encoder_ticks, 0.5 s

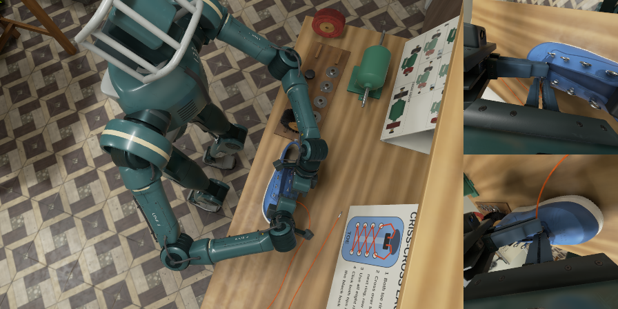R joints 36 41 -35 93 -87 91 33, 438 -168 95, -18 64 -75, -7 -77 -64, 2. L joints 63 0 -72 67 -100 69 -118, 468 -156 89, -10 -54 -84, -11 84 -53, 8. Torso joints 408. Base. Camera 471 -415 1252, -19 28 -94, 94 32 -10
2462,2517,1654,3101,1055,3084,2423,2,2768,2049,1233,2809,914,2836,710,8,408,0,0,2048

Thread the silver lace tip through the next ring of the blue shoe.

2462,2517,1654,3101,1055,3085,2423,0,2791,2074,1249,2830,935,2864,710,9,408,0,0,2048
